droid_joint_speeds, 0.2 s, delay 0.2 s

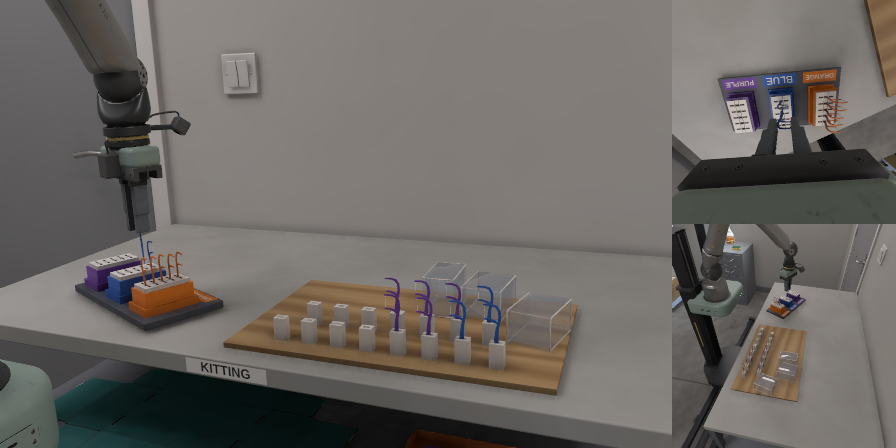R joints 5 18 18 117 -8 47 42, 465 76 128, -1 -1 -100, -41 -91 2, 19. Torso joints 521. Base. Camera -343 -639 359, 88 41 -23, 41 -91 -5

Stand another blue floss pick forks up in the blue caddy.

[-0.01, 0.04, -0.01, 0.02, -0.02, -0.06, 0.02, 0.85, 0.000, 0.000, 0.000, 0.00]
